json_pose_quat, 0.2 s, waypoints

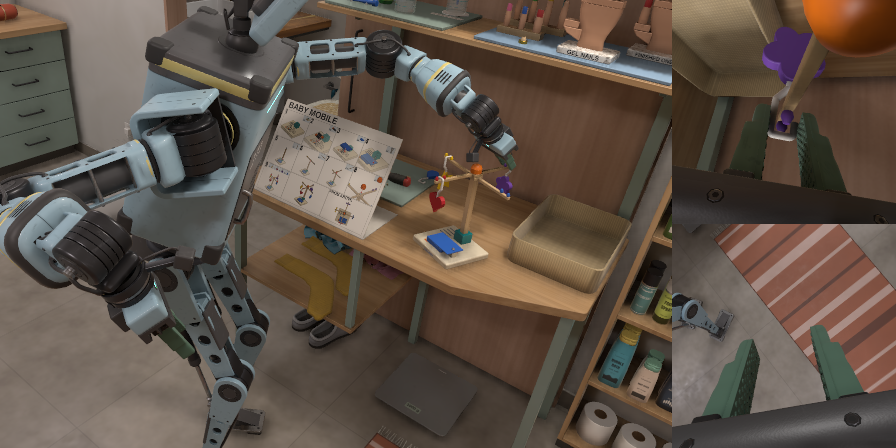R 116 -609 286, 39 25 -89, 55 -83 1, 42. L 723 252 250, 55 37 -75, -56 83 0, 23. Base. Camera 368 -1223 900, -5 85 -53, 99 11 8
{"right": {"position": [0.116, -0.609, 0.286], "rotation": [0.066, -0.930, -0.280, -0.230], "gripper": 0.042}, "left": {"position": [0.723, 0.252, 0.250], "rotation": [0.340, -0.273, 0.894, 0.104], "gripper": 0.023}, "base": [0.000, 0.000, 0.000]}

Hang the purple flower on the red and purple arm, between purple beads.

{"left": {"position": [0.723, 0.253, 0.244], "gripper": 0.015}}
